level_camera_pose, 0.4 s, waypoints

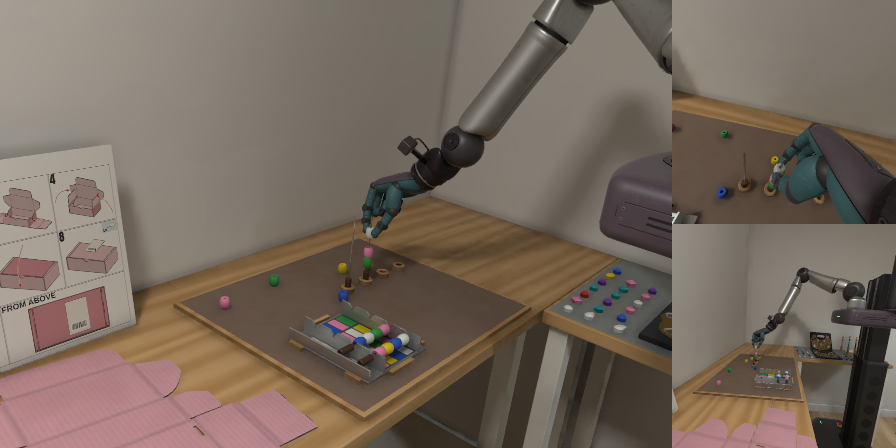R 111 466 1231, -31 93 -22, -59 0 81, 4, tips 16 33 124, 16 59 125, 6 45 63, -10 43 56, -22 42 51. Base. Camera 593, 3 35 94, 100 -9 0
R528616558469593478441500581004t500500500i500500500m500500500r500500500l500500500 B500500500

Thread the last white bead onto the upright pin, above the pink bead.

R528621558469593478441500581000t501514495i502487495
